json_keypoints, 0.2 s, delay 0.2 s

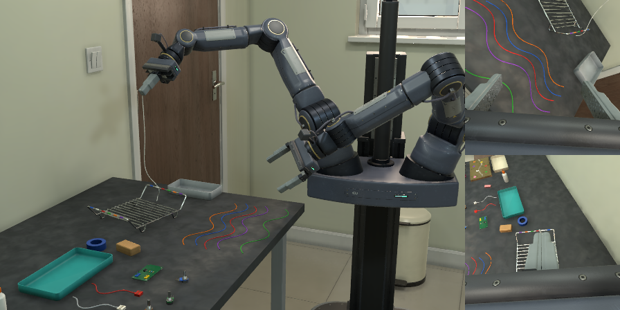R 272 -723 381, 72 -37 -59, -45 -89 1, 0. L 307 -307 152, 4 -81 -58, -77 -40 50, 110. Camera 1938 -66 677, -94 -21 -27, -22 98 -1
{"right": {"points": [185.2, -678.4, 451.4, 276.2, -713.7, 380.9, 267.2, -731.6, 381.2]}, "left": {"points": [301.6, -209.5, 221.5, 256.8, -332.9, 184.5, 356.8, -281.4, 119.5]}}

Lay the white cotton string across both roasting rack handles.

{"right": {"points": [246.4, -702.0, 430.6, 330.9, -739.6, 353.4, 321.5, -757.2, 354.2]}, "left": {"points": [301.7, -209.5, 221.4, 256.8, -333.0, 184.4, 356.8, -281.5, 119.4]}}
